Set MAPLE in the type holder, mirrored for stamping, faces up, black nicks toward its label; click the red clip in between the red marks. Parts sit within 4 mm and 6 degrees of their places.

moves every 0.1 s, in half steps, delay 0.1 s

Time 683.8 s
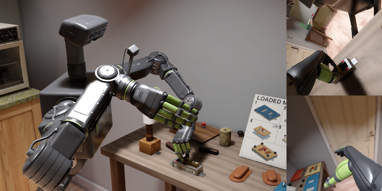C519 R523595483583552521533485407096t515488623i521606624m504606625r487607622l472604602e442609438 L534692597518597486566498575007t515469624i515439625m507455563r490457556l478458551e511614677

L502506501
L500504500
hold
hold
hold
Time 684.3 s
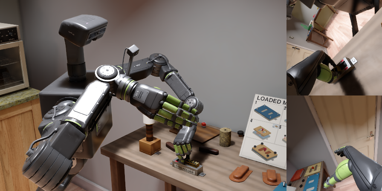C519 R523595483583552521533485407096t515488623i521606624m504606625r487607622l472604602e442609438 L535694596517597485567500575007t515469624i515439625m507455563r490457556l478458551e511615677

hold
hold
L498498503
hold
hold
L499500502t502485495i503516494
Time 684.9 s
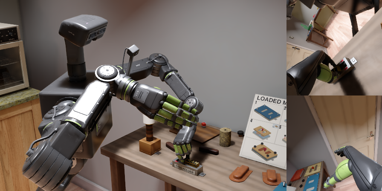C519 R523595483583552521533485407096t515488623i521606624m504606625r487607622l472604602e442609438 L535694597517597485567500575007t515469624i515439625m507455563r490457556l478458551e511615677

Lt501494498i501507498
Lt500501500i500499500
L499498502t500503500i500497500
Lt500504500i500496500
Lt500504500i500497500
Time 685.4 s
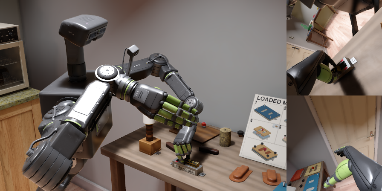C519 R523595483583552521533485407096t515488623i521606624m504606625r487607622l472604602e442609438 L535694597517597485567500575012t515472624i515436625m507455563r490457556l478458551e511615677

Lt500502500i500497500m500500501
Lt500501500m500501505r500501502l500500503
Lm500502507r500502506l501502505
L499484502m500502508r500502505l501502506
L499464502m500500505r500503504l500501503
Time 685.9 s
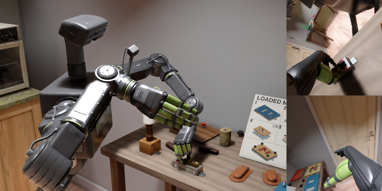C519 R523595483583552521533485407096t515488623i521606624m504606625r487607622l472604602e442609438 L535694597517597485567500575014t515474624i515432625m507457568r490459559l478459555e511615677

L503448510499490502500m500499504r500502503l500500502
L508440520500478503500m500500502r500501503l500500502
L513450527502468501500m500500502
L518466530502464501500r500500502e470482525
L524476532502462501500r500499502l500501501e472486522
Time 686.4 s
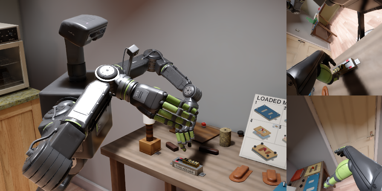C519 R523595483583552521533485407096t515488623i521606624m504606625r487607622l472604602e442609438 L537681601518598488552501585014t515474624i515432625m507457573r490461564l478460558e505611683

L527482532502462501500l501501501e474490518
L527486532500460503500
L527486532500460503500
L528486530502462501500
L529490531502462501500
